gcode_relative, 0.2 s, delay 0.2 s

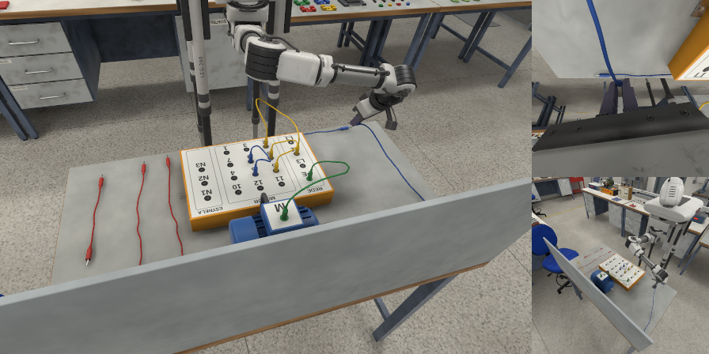R 577 281 121, -43 -10 -90, 28 -96 -3, 11. Base. Camera 1272 -268 746, -63 23 -74, 29 96 5

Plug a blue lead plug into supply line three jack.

G91 G1 X10.3 Y-32.0 Z12.5 A4.1 B-10.2 C4.4 S0.3
